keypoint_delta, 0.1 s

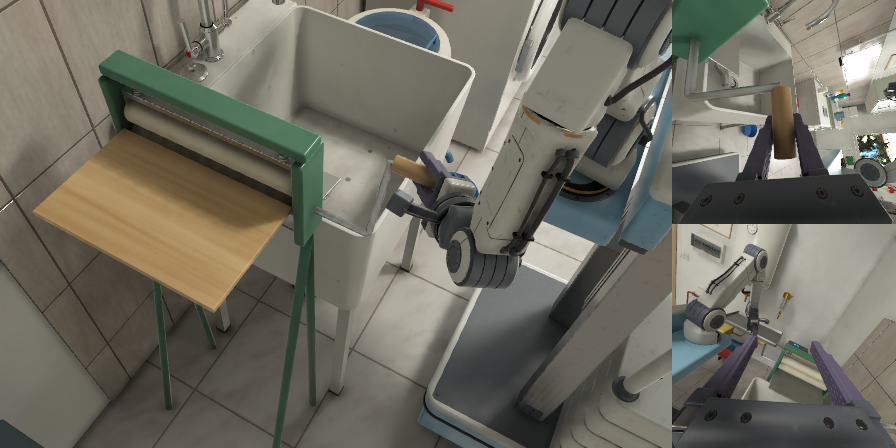R 227 393 964, -34 7 -94, -90 -32 30, 80. L 152 656 582, -13 41 90, 24 -87 43, 26. Camera 1185, 3 81 59, 100 -3 0

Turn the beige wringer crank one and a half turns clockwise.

R499500500 L521554539501487502507483511
